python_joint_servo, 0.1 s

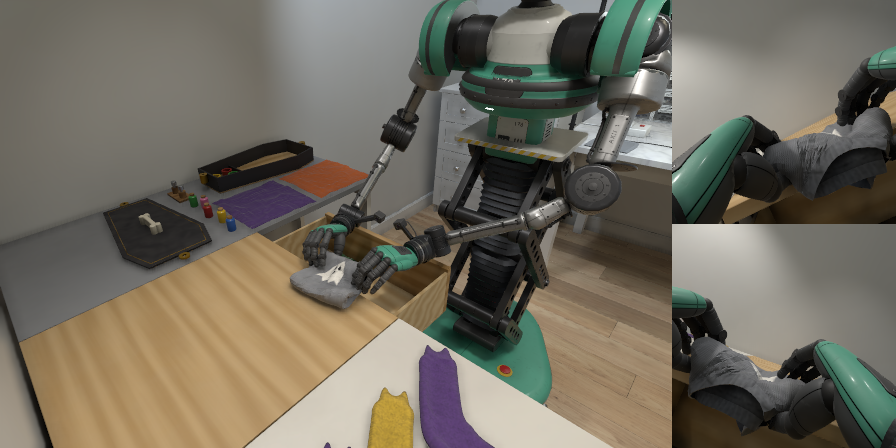R joints 5 26 -23 73 9 28 33, 537 -183 778, 70 46 -55, 62 0 79, 40, tips 15 18 124, 21 73 126, 4 72 126, -12 72 122, -28 74 109. L joints 33 9 -79 65 108 54 -52, 535 -75 779, 74 -25 -62, -64 0 -77, 4, tips 16 -40 122, 20 -59 125, 3 -59 124, -12 -54 121, -28 -55 109. Torso joints 305. Base. Camera 1038 396 1330, -59 -63 -50, -71 70 -5
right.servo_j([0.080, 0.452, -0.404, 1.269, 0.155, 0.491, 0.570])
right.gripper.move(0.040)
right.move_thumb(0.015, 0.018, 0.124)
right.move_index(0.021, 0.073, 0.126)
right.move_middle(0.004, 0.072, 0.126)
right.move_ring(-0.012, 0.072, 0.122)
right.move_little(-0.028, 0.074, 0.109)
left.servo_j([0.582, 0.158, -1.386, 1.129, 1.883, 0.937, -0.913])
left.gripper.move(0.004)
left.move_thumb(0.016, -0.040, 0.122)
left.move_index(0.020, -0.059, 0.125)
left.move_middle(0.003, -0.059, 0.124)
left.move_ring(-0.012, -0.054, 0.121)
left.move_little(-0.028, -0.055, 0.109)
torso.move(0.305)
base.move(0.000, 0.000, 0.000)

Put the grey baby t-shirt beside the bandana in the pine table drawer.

right.servo_j([0.071, 0.459, -0.404, 1.287, 0.159, 0.472, 0.573])
right.gripper.move(0.030)
right.move_thumb(0.015, 0.023, 0.124)
right.move_index(0.021, 0.067, 0.126)
right.move_middle(0.004, 0.067, 0.126)
right.move_ring(-0.012, 0.067, 0.122)
right.move_little(-0.028, 0.069, 0.109)
left.gripper.move(0.000)
left.move_thumb(0.017, -0.053, 0.117)
left.move_index(0.020, -0.048, 0.121)
left.move_middle(0.004, -0.055, 0.123)
left.move_little(-0.028, -0.056, 0.109)
